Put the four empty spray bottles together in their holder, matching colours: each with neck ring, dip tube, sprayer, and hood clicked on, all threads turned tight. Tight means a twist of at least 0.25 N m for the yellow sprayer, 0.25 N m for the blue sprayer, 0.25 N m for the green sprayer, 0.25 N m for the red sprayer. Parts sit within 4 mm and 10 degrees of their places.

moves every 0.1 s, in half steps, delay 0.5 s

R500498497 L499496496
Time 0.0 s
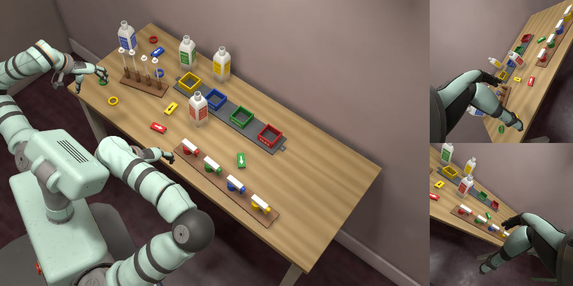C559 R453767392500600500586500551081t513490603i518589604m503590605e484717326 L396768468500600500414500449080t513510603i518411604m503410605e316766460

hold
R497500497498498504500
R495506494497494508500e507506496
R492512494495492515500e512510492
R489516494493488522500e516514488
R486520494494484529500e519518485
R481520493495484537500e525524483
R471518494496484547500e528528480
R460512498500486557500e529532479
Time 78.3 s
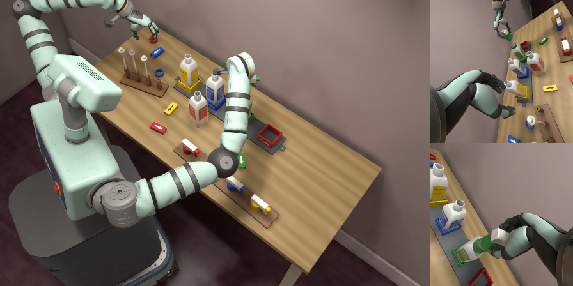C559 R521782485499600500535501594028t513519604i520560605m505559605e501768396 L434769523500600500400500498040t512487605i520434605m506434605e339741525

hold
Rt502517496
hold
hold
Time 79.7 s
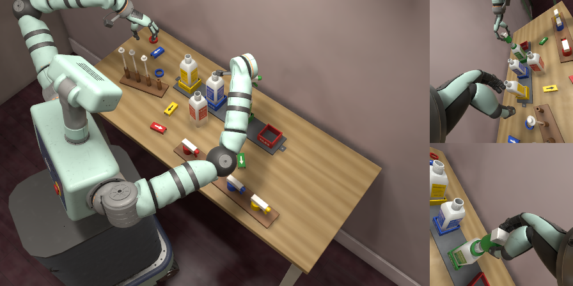C559 R522784486500600500533500594028t513519604i520560605m505559605e500770398 L434769523500600500400500498040t512487605i520434605m506434605e339741525

R499522496
R499520496
R499518496
R499514499
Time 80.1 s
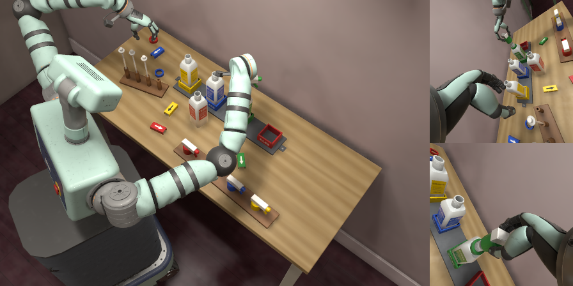C559 R523786486502600498533501594028t513519604i520560605m505559605e500770399 L434769523500600500400500498040t512487605i520434605m506434605e339741525

R499508499
R499506496500502500500
R499502496500518500500
R499500496500540500500
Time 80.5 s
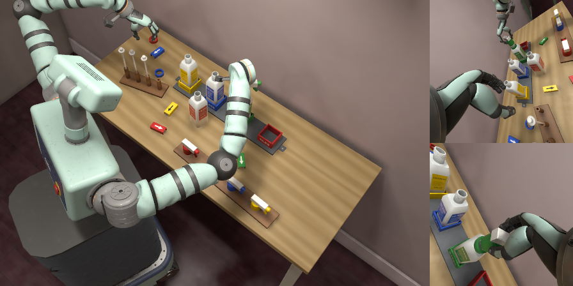C559 R523791486503600498533501594028t513519604i520560605m505559605e501774397 L434769523500600500400500498040t512487605i520434605m506434605e339741525

R499500496500564500500
R497500497500584500500
R497500497500592500500
R497500497500590500500
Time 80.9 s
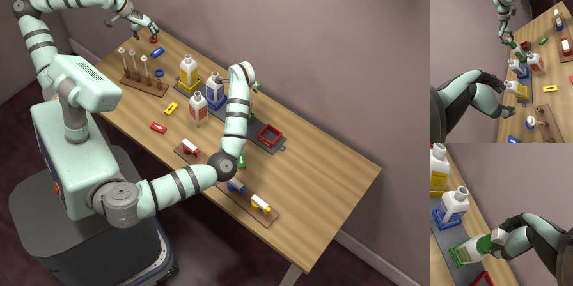C559 R523794486503600498535500594028t513519604i520560605m506559605e501775397 L434769523501600500400501498040t512487605i520434605m506434605e339741525

R497500497500574500500
R497500497500554500500t504517496m499491497
R499500496499530499500
hold
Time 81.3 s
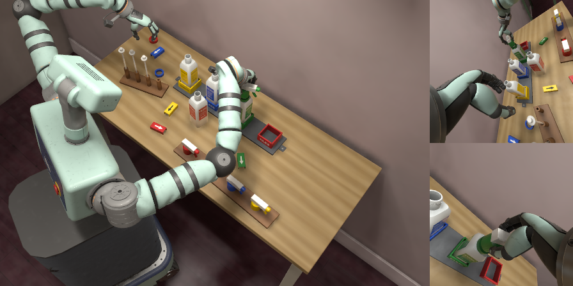C559 R523794486501600497577501564028t512519604i520560605m506559605e500772399 L434769523500600500400500498040t512487605i520434605m506434605e339741525

hold
Rt502513497i499494499m500494498
R499498499t500504499i500498499m500498499
R499496499t500499500i500501500m500501500
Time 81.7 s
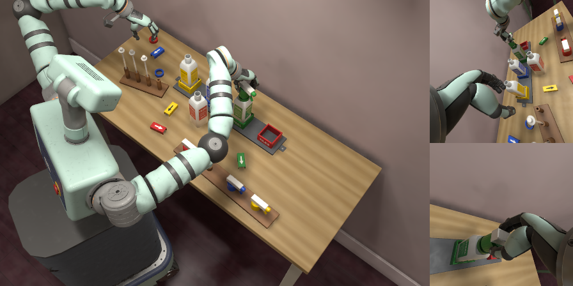C559 R522794486500600497598501521028t513519604i520560605m505559605e494767408 L434769523500600500400500498040t512487605i520434605m506434605e339741525

Rt500499500i500501500m500501500
R499494496t500499500i500502500m500502500
R499490496501500499500t500498500i500502500m500503500
R495480497506500486500t500495500i500505500m500506500
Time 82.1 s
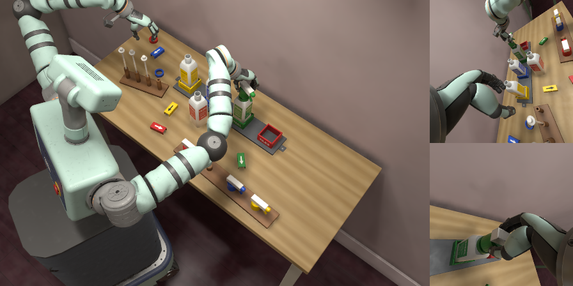C559 R522794486500600496598501519029t514518604i520560605m505559605e493767409 L434769523500600500400500498040t512487605i520434605m506434605e339741525

R492470497513500472500t500494500i500506500m500507500
R490466495512500468500t499496500
R490470495509500468500
R490478495506500468500
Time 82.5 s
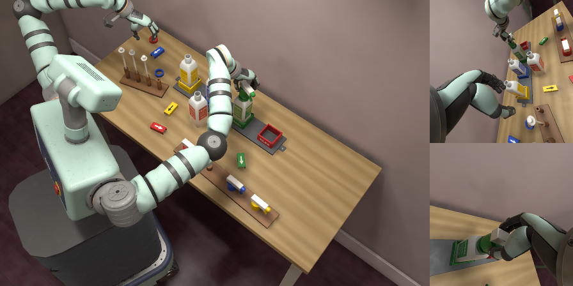C559 R523793486500600496598501519033t514516604i520562605m505561605e493767410 L434769523500600500400500498040t512487605i520434605m506434605e339741525

R491486502506498471500
R501492537505496482500
R516498566502492493500
R552498550499490499500
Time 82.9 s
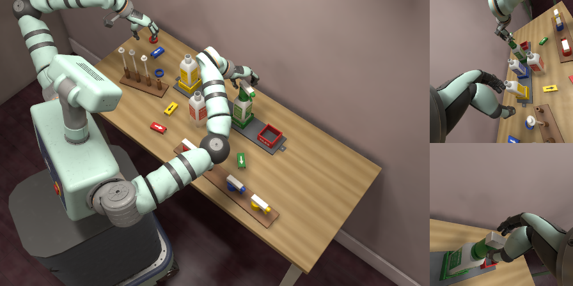C559 R522788486520598504596480518044t513511604i520568605m505568605e495766407 L434769523500600500400500498040t512487605i520434605m506434605e339741525

R582498510500490500500
R576498456503490500500
R550498418503490500500
R504496411500490500500e553508409
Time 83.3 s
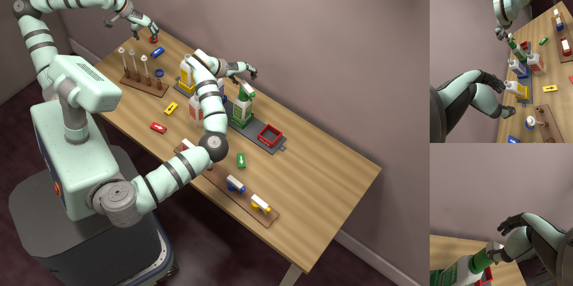C559 R522785492536593508591463519045t513511604i520569605m505568605e494766408 L434769523500600500400500498040t512487605i520434605m506434605e339741525

R459496427500490500500e537504427
R428498462499490501500e516506464
R417500497499490501500t499497500e500504500
R429500534499492501500
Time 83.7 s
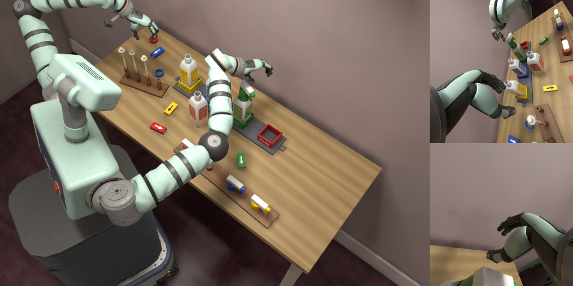C559 R537786491536593510589463526045t513511604i520569605m505568605e495765408 L434769523501600500400501498040t512487605i520434605m506434605e339741525

R450498564499492501500
R486498577501490501500t502498500
R520498576501490501500
R552498552500490500500t502500500
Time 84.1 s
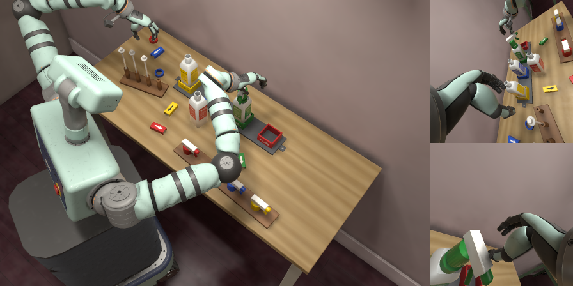C559 R527786479535593514587462533044t513512604i520569605m505568605e503767392 L434769523500600500400500498040t512487605i520434605m506434605e339741525

R575498521501490499500
R579496480501490499500t501503500
R565496447501490499500t501504500e534500442
R534498424501490499500
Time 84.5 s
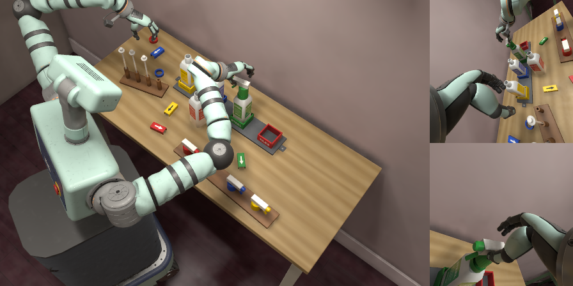C559 R520786493534593515584463539047t511509604i520569605m505568605e498767402 L434769523500600500400500498040t512487605i520434605m506434605e339741525

R499498415503490500500t496502500
R460498428501490501500
R430498452500490500500t497498500
R420498491499490499500
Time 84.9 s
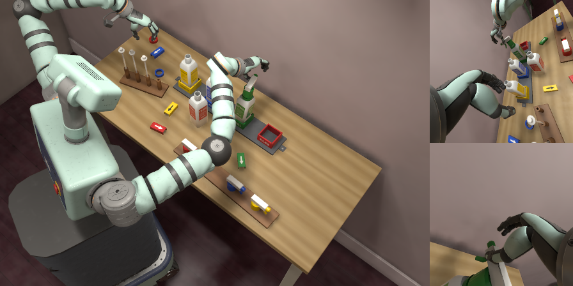C559 R534786496532593517581463545047t516509604i520569605m505568605e497766405 L434769523501600500400501498040t512487605i520434605m506434605e339741525

R423500528499492501500t499496500e490494531
R447500561499492501500t500498500
R479498578500490500500t502498500
R517498573500490500500t503500500
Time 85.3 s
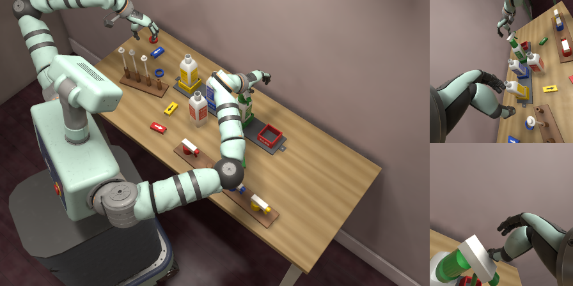C559 R531786481531593521578462551042t513514604i520569605m505568605e505767387 L435769523500600500400500498040t512487605i520434605m506434605e339741525

R551498557500490500500
R574498523503490500500
R580496487503490500500t501504500
R565496450501490499500
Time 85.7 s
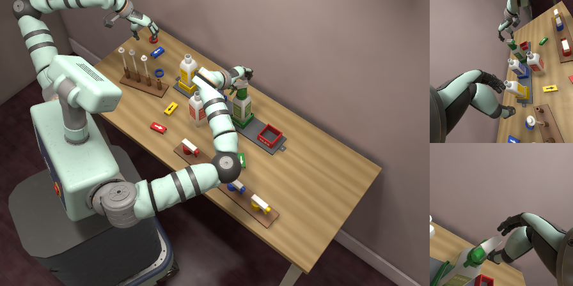C559 R518787490530593522574463556046t510510604i520569605m505568605e503767392 L434769523500600500400500498040t512487605i520434605m506434605e339741525

R542496433500492500500t498503500e529500439
R523480463491496511500
R507468502480498520500t496499500
R476476503476498524500t499499500
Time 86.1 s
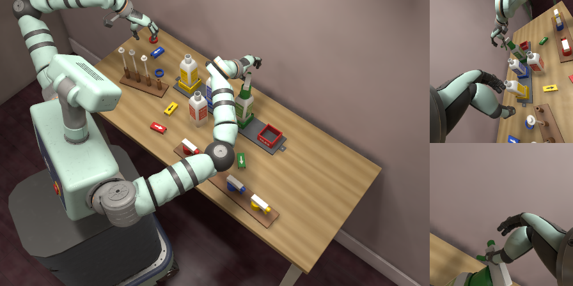C559 R529787500527593524570463562048t513508604i520569605m505568605e499767401 L434769523501600500400501498040t512487605i520434605m506434605e339741525

R451494485477500523500
R444502470477500523500
R449502467479500521500
R469500477487500512500
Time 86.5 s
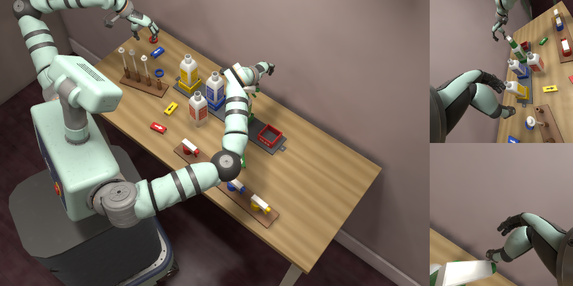C559 R538784491521595521569470567044t513511604i520569605m505568605e503765393 L435769522500600500400500498040t512487605i520434605m506434605e339741525

hold
R497498497
hold
hold
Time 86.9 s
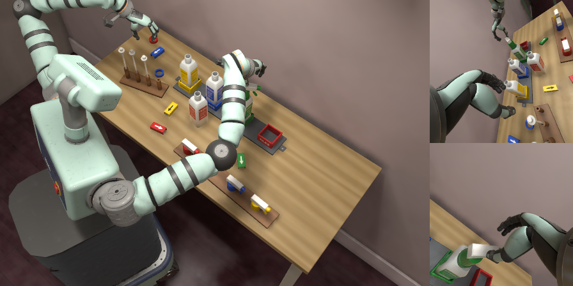C559 R527784488503600504571495570045t513511604i520569605m505568605e500760398 L434769523500600500400500498040t512487605i520434605m506434605e339741525

hold
hold
R499502496500510500500
R499508496500518500500
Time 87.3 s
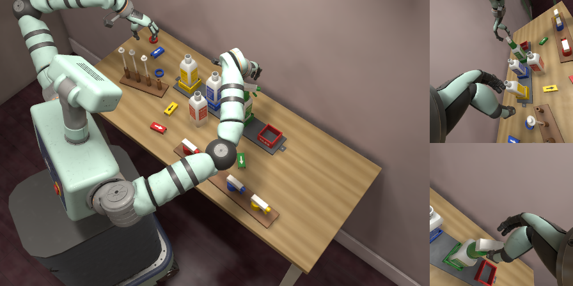C559 R525784487500600500571500570045t513511604i520569605m505568605e500759398 L434769523500600500400500498040t512487605i520434605m506434605e339741525

R499510496500518500500
R499512496500518500500
R499514496
R499516496500504500500
R499514496500506500500
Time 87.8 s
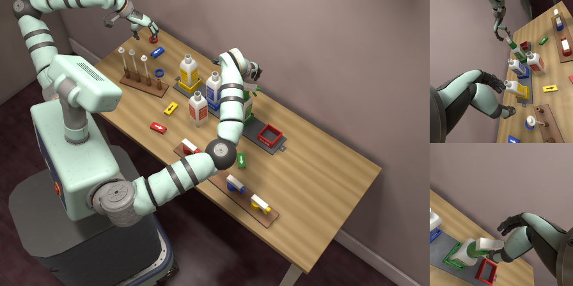C559 R525785487500600500575500567045t513511604i520569605m505568605e500759398 L434769523500600500400500498040t512487605i520434605m506434605e339741525

R499506496500512500500
R497500494500524500500
R497498494500532500500
R497496494501534499500
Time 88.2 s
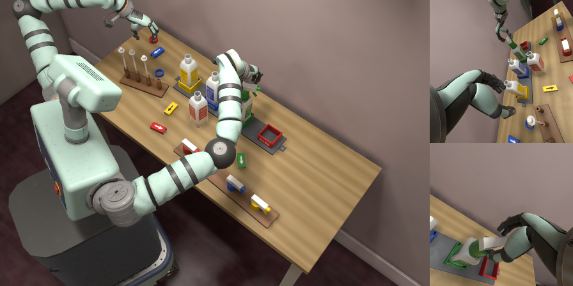C559 R525789486500600500581500559045t513511604i520569605m505568605e499759399 L434769523500600500400500498040t512487605i520434605m506434605e339741525

R499496493501536499500
R499496493500536500500m500499500
R496496493500536500500
R496496493500536500500
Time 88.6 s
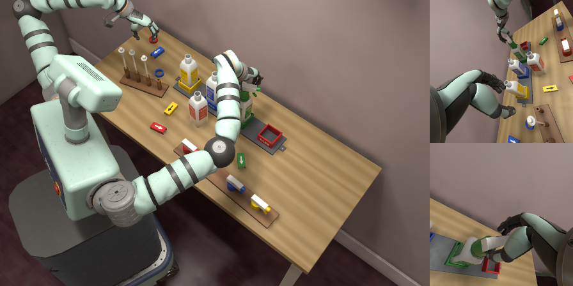C559 R525791486500600500588500547045t513511604i520569605m505568605e499760400 L434769523500600500400500498040t512487605i520434605m506434605e339741525

R498496491500536500500t504500501
R495496491500538500500t506500501m498496500
R495496491500536500500
R496496493500528500500t508500500m497494499
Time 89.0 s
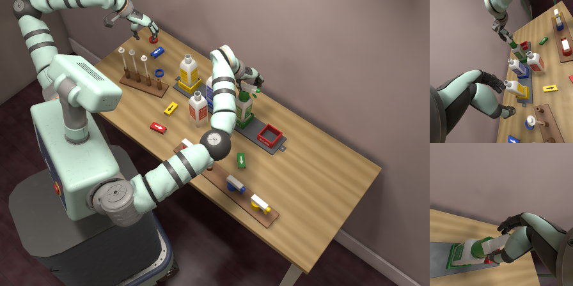C559 R525791486500600500597500522047t510510604i520569605m506570605e496757405 L434769523500600500400500498040t512487605i520434605m506434605e339741525

R498498491500520500500t508501500i500499500m496497499
R495498491500516500500t507509500i499495500m496495499
R495496491500516500500t507516499i499492500m496491499
R498496491500516500500t507517498i499492500m495489499
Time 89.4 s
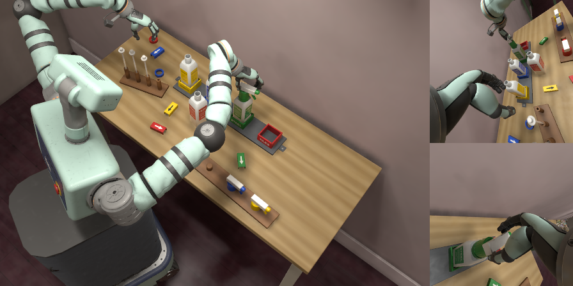C559 R524790485500600500600500496048t508510604i520569605m509572606e491755410 L434769523500600500400500498040t512487605i520434605m506434605e339741525

R499496490500514500500t508511499i500497500
R499496490500510500500t509506500i500502500m494489499
R499496490500508500500t509503500i500504500m494490499
Rt509502500i500504500m494491499
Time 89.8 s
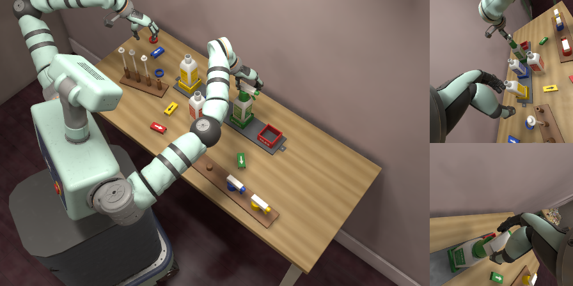C559 R524791485500600500599500484045t506513604i520566605m510574605e488755414 L434769523500600500400500498040t512487605i520434605m506434605e339741525

Rt509501501i500503500
R499496490499502501500t509501501m495492499
R498496491499490501500t509500501i500503500m495493500
R499498493500476500500t509497501i500504500m495496500
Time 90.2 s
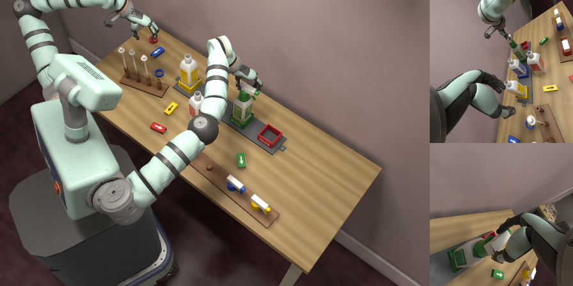C559 R524791485500600500598500478042t504514604i519562605m511575606e487755415 L434769523500600500400500498040t512487605i520434605m506434605e339741525

R500498494500466500500t507496501i500505500m496497500e523504474
R502496496500464500500t506496500
R501492499501464501500t505496500m497498499
R500484500501464501500t503498500m497499499
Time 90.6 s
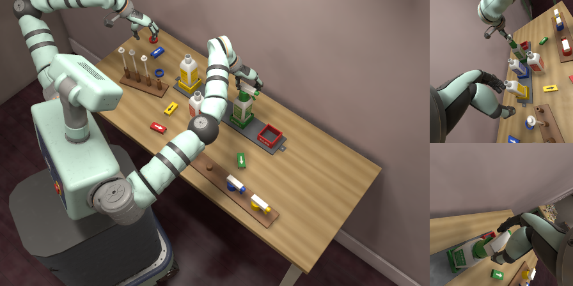C559 R524791485500600500598500480045t504512604i520566605m511574605e487755415 L435769523500600500400500498040t512487605i520434605m506434605e339741525

R499472499500476500500t500499500m498500500
R495462497500488500500t499500500
R480456496500488500500
R462456496500482500500m501500500
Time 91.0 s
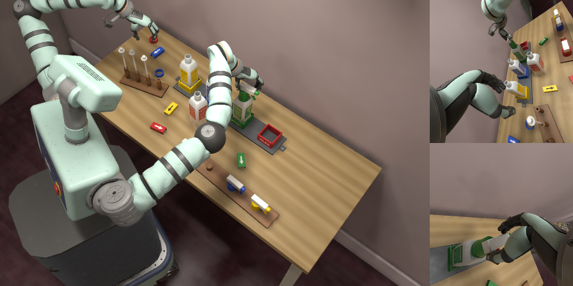C559 R525790485500600500600500506050t512508604i520570605m507571605e492755409 L434769523501600500400501498040t512487605i520434605m506434605e339741525

R438472497500476500500
R421492498500472500500
R412510498500472503500
R408524499500470503500
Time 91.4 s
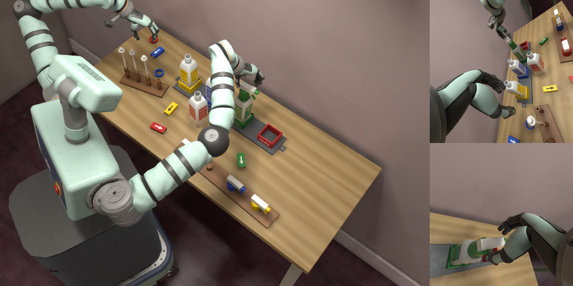C559 R524784485500600500597500522051t513507604i520571605m505571605e494754406 L434769523500600500400500498040t512487605i520434605m506434605e339741525

R411534499500468500500
R414540499500470500500
R421542498500472503500
R432542499500474503500
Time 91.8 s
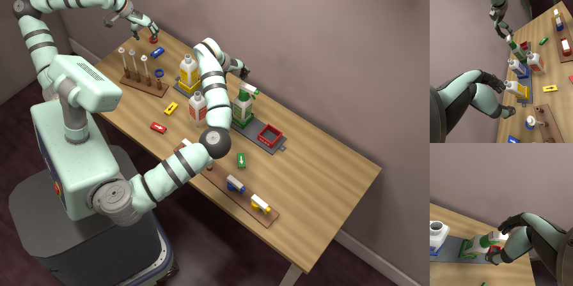C559 R509780486501600500592499540051t513507604i520571605m506571605e496751403 L434769523500600500400500498040t512487605i520434605m506434605e339741525

R451540499499478501500
R466536498499482501500
R483520496501490501500
R495504497
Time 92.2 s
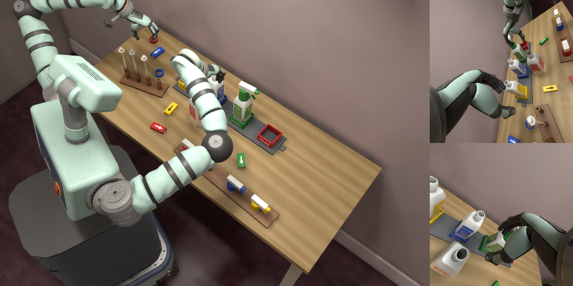C559 R490789486501600500580499560051t513507604i520571605m506571605e497754402 L434769523500600500400500498040t512487605i520434605m506434605e339741525

hold
hold
hold
hold
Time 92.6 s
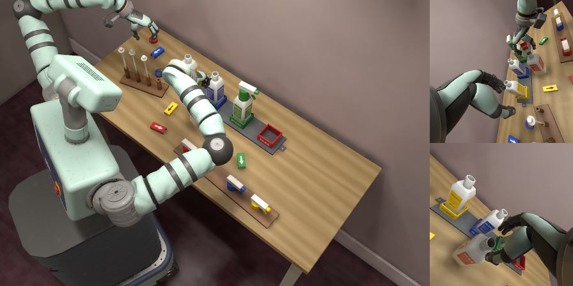C559 R481797486500600500570500572051t513507604i520571605m506571605e498761402 L434769523500600500400500498040t512487605i520434605m506434605e339741525

hold
R500518497t500506500i500495500m500495500
R500534497
R499528496i500495500m500495500
R499516496t500504500i500496500m500496500
Ri500499500m500499500
R499498499t500508499i500496500m500496499
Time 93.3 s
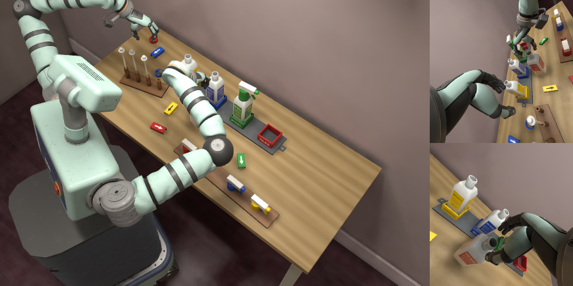C559 R480798486500600500570500572051t513507604i520571605m506571605e498762402 L434769523500600500400500498040t512487605i520434605m506434605e339741525

Rt500501500i501500500m500499500
Rt500506499i500496499m500496499
Rt500498500i500501500m500500501
Ri500501500
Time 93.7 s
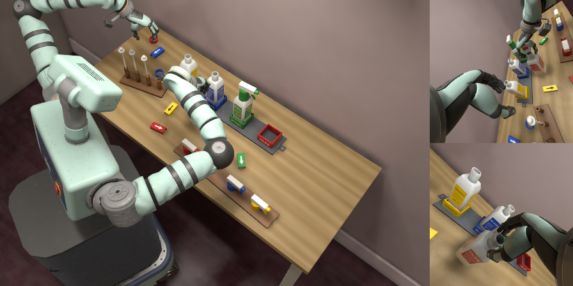C559 R480804486500600500570500572040t513513604i520565605m506565605e498766402 L434769523500600500400500498040t512487605i520434605m506434605e339741525

Rt500497501
hold
hold
Rt500505500i500495500m500494499
Rt500511500i500489501m500488500
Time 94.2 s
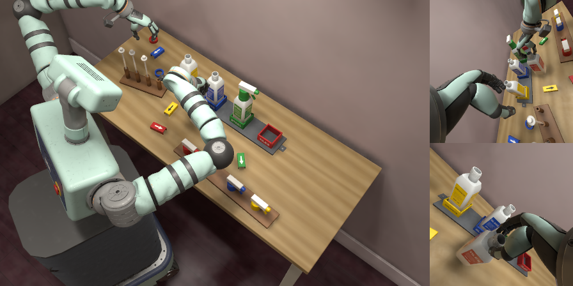C559 R480804486500600500570500572031t513518604i520562605m506562605e498766402 L434769523500600500400500498040t512487605i520434605m506434605e339741525

Rt500511500i500489500
Rt500505500i500495500m500495500
Rt500502499i500498499
Rt501509497i499495498m499495497
Rt501516495i499492498m499493497
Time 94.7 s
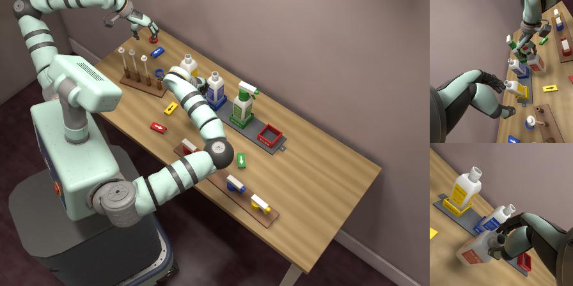C559 R480804486500600500570500572030t513518605i520561605m506560605e498766402 L434769523500600500400500498040t512487605i520434605m506434605e339741525

Rt501518495i499492498m499492497
Rt501517495m500492497
Ri498492498
Rt501514496i498493498m500493497
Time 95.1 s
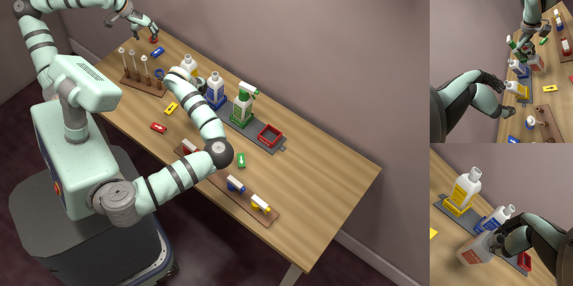C559 R480804486500600500570500572020t513522605i520555605m506554606e498766402 L434769523500600500400500498040t512487605i520434605m506434605e339741525

hold
R500488494
R500470492t501511497i499494498m500494498
R507460478500498500500
R517464453500496500500
